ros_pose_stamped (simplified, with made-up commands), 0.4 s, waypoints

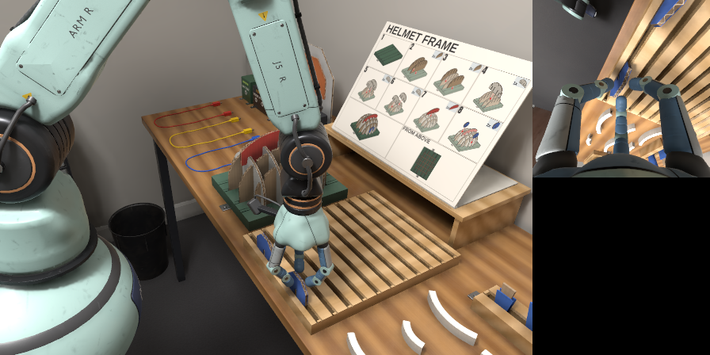R 336 -134 44, 0 0 -100, 100 0 0, 25, tips 0 -21 146, 18 11 146, -17 10 146. Base. Camera 34 -594 587, 39 75 -53, 88 -47 -1
pose: {position: {x: 0.3361, y: -0.1341, z: 0.0436}, orientation: {x: 0.706, y: 0.708, z: -0.002, w: 0.000}}
gripper: {position: 0.0251}
thumb: {thumb_x: 0.0000, thumb_y: -0.0208, thumb_z: 0.1463}
index: {index_x: 0.0185, index_y: 0.0108, index_z: 0.1464}
middle: {middle_x: -0.0168, middle_y: 0.0098, middle_z: 0.1464}
base: {forward: 0.0000, left: 0.0000, turn_left: 0.000}

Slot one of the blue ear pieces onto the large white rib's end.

pose: {position: {x: 0.3368, y: -0.1344, z: 0.0376}, orientation: {x: 0.706, y: 0.708, z: -0.002, w: 0.001}}
gripper: {position: 0.0124}
thumb: {thumb_x: 0.0000, thumb_y: -0.0145, thumb_z: 0.1463}
index: {index_x: 0.0123, index_y: 0.0077, index_z: 0.1463}
middle: {middle_x: -0.0103, middle_y: 0.0054, middle_z: 0.1466}
base: {forward: 0.0000, left: -0.0001, turn_left: 0.000}
